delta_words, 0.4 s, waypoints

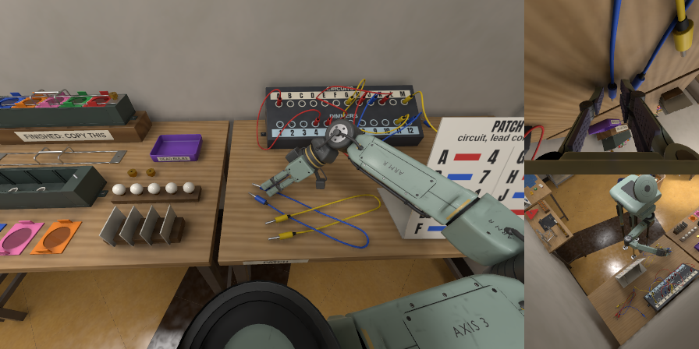R 30 467 392, -66 75 3, -40 -31 -86, 28. Base. Head -2 47. Camera 1312, 0 73 68, 100 0 0

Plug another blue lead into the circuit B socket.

R left 1 down 3 near 1 tipaway 0 close 28 B500500500
